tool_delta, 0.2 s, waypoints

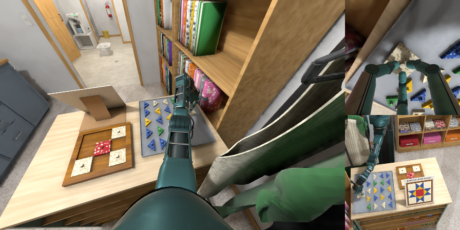R 118 540 580, 0 100 0, -89 0 -45, 20, tips 0 -18 153, 16 9 152, -16 9 152. Base. Camera 1421, 0 72 69, 100 0 0

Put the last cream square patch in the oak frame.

R500500511500500500480t500507500i495497500m505497500 B500500500
